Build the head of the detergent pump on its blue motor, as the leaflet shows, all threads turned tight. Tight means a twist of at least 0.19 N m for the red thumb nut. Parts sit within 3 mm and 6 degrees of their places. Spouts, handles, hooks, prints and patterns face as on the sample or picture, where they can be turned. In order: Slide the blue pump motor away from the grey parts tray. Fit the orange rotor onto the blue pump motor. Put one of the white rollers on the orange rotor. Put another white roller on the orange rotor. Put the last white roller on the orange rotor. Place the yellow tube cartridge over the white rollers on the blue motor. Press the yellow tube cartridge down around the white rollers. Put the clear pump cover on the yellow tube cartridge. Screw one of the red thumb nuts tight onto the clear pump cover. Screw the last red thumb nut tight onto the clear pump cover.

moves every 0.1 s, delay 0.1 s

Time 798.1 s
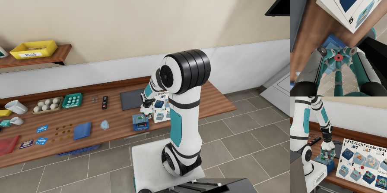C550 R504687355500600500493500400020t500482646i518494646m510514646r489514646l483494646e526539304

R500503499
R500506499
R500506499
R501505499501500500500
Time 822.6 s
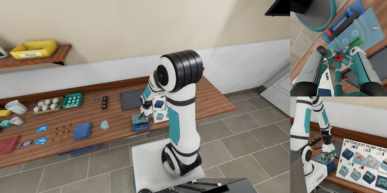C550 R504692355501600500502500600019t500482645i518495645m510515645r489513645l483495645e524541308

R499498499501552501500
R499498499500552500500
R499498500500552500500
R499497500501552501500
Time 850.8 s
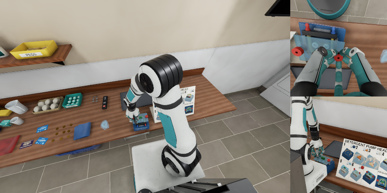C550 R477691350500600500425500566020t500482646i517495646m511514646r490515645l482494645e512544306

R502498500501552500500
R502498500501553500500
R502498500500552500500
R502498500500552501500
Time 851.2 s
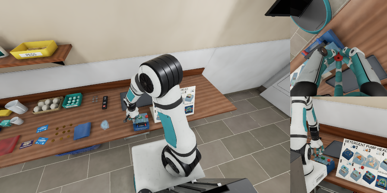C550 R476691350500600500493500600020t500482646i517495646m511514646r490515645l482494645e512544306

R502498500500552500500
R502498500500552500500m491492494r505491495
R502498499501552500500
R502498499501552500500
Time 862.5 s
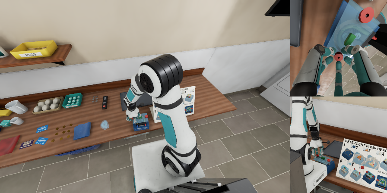C550 R476691350500600500483500401034t500475646i524493647m514520647r485520646l476492647e512544306

R501500500500459500500t500504500i495501500m497495500r503496500l505502500
R501500500500471500500t500504500m497495500l505502500
R501499499500486500500t500504500i495501500m497496500r503496500l505502500
Rt500501500i498501499m498498499r501498499l502501499
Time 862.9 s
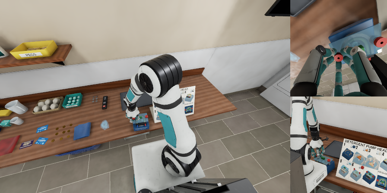C550 R476691351501600500542500409026t500479646i520494647m512517647r488517647l480494647e512544306

Rt500503498i494502497m496494496r503495497l506502496
Rt500506497i491503495m493491494r506492495l510504494
R501499500500507501500t500510495i486505492m490487491r509488492l515505491
R501498500500519501500t500507496i490503494m492490493r507491494l512505493
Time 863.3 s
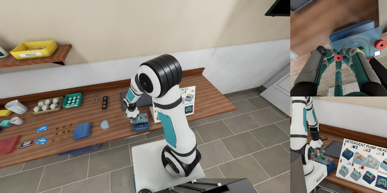C550 R477692350501600500545500411022t500481646i517495646m511515646r489515646l482494646e512544306

R501498499500532500500m492489493r506490494
R501498499500544500500
R501498500501550500500t500507496i489504494m491489492r506489493l513504493
R501498500501552500500t500509496i488505493m490488491r507488492l515504492
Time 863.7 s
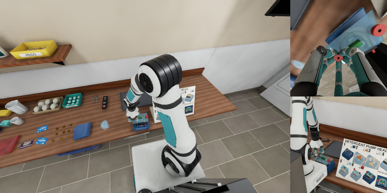C550 R477692350500600500502499400021t500481645i516494645m511514646r490515646l483494646e512544306

R501498500500552500500t500510495i485506491m488485489r509485490l518505490
R501498500500552500500
R501498500500552500500l517506490
R501498500501552500500
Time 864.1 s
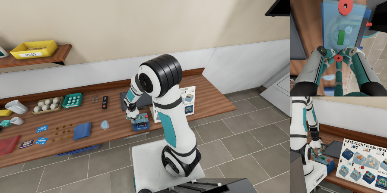C550 R477692350500600500431500427020t500482645i516495645m511514646r490515645l483494646e512544306

R501498500501552500500
R501498500500552501500
R502498500500552501500
R502498500500552500500
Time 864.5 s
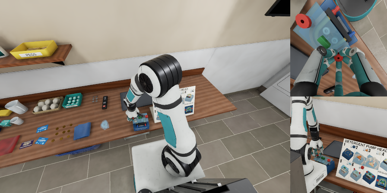C550 R476692350500600500400500496020t500482645i516495645m511514646r490515645l483494646e512544306

R502498500500552500500
R502498500500552500500
R502497500500552500500
R502497500500552500500
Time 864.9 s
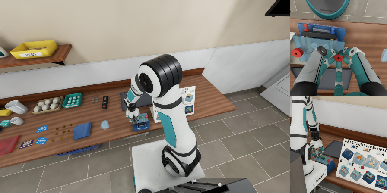C550 R477692350500600500426500567020t500482645i516494645m511514646r490515645l483494646e512544306

R502498500501552500500i484507490m488486489r507485491
R502498500501552500500
R502497500500552500500
R502497500500552500500
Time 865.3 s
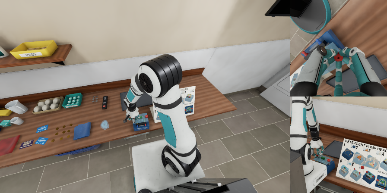C550 R476692350500600500494500600020t500482645i516495645m511514646r490514645l483494646e512544306

R502498500500552500500
R502497499500552500500
R502497499500553500500
R502498499501553500500
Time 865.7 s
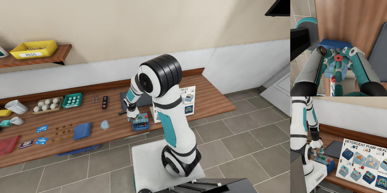C550 R476692350500600500566500575020t500481645i516495645m510514646r490514645l483493646e512544306

R502497499501552500500
R502497499500552500500
R502497499500552500500t500511494r508487491l516508490
R501497499500551500500t500509495i487505492m491488492r507488493l514507492
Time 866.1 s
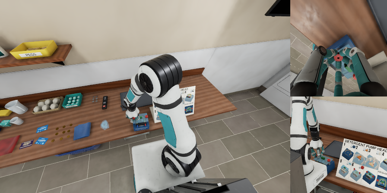C550 R477692350500600500600500507020t500481645i516495645m510514646r489514645l483493646e512544306

R501497499500546500500t500504498i494502497m496495497r503495497l506503497
R501497500500538500500t500499500i501500500m500500499r500499500l500499500
R501497499501523500500m500501500r499500500l500499500
Rt500499500i501500500l500499500
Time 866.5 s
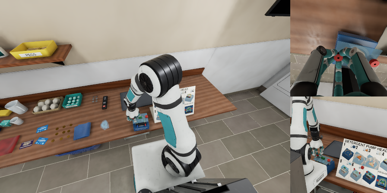C550 R476692350500600499582500443022t500481646i517494646m511515646r489515646l482493646e512544306

R501497499500491500500m500500499r499500499l500499499
R501498500500476500500t500498499i502500499m501501499r499501499l498499499
R501498500500463500500t500497499i503499499m502502499r498502499l497499499
R502499499500453500500t500498500i502499500r499502500l498500500
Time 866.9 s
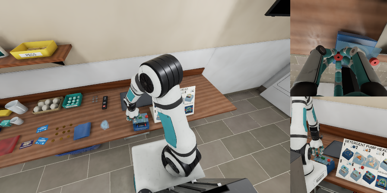C550 R476691350500600500587500450025t500479645i518494645m512516646r488516646l481492646e512544306

R502499499500448500500t500500501
R501499499500447500500t500500501i502499501m501502501r499502501l498500501
R501499499500447500500t500499501i503499501m501502501
R501499499500447500500m501502501r499502501
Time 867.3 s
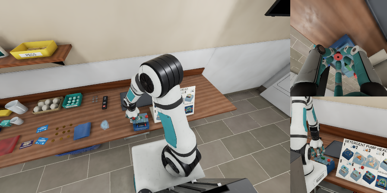C550 R476691350500600500598500522029t500477646i521493645m513518645r487518646l479492646e512544306

R501499499500447500500t500498501l498501501
R501499499500447500500l499501500
R501499500500447500500t500499500
R502499500500447500500
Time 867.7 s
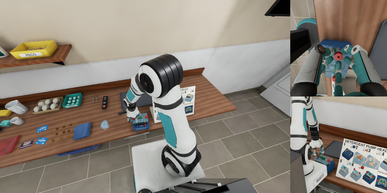C550 R476691350500600500553500585033t500475647i523492646m514520646r486519646l477492647e512544306

R502499499500447500500
R501499499500447500500l499500500
R501499499500447500500
R501499499500447499500
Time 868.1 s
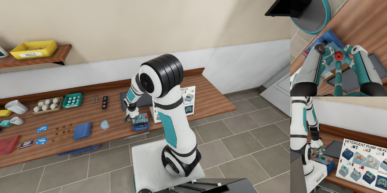C550 R476691350500600500477500597033t500475647i523492646m514520646r486520646l477493647e513544306

R501499499500447499500
R501499500500447500500
R501499500500447500500
R501499499500447500500
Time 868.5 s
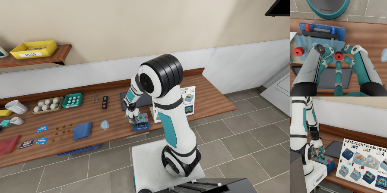C550 R476691351500600500414500551033t500475647i523492646m514520646r486520646l476493647e513544306

R501499499500447500500
R501499499500448500500
R501499499500447500500
R501501499500447500500
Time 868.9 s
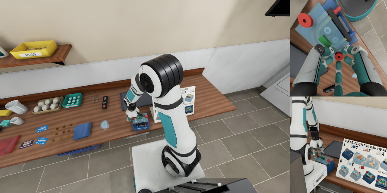C550 R476691350500600500403500476033t500475647i523492646m514520646r486520646l476493647e512544306

R502502499500447500500l501500500
R502501500500454500500t500504500i497501500m498497500r502497500l504501500
R501500500500463500500t500508500i494502500m496494500r504494500l507502500
R501499499500477500500t500510500i491503500m494492500r504494500l507502500
